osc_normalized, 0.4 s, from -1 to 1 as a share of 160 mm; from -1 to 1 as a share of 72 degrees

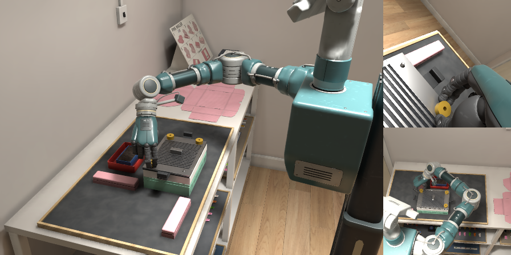R 506 40 113, 0 -2 -100, -44 90 -2, 19, tips 15 27 124, 23 60 126, 7 62 126, -10 40 64, -22 39 58. Base. Camera 21 855 743, 35 -81 -48, -91 -41 2

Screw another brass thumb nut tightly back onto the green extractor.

[0.011, 0.008, 0.006, 0.004, -0.001, -0.526, 0.93, 0.003, 0.017, -0.002, 0.001, -0.014, -0.004, -0.002, -0.021, -0.006, 0.000, 0.000, -0.016, 0.002, 0.005, -0.016, 0.000, 0.000, 0.000]
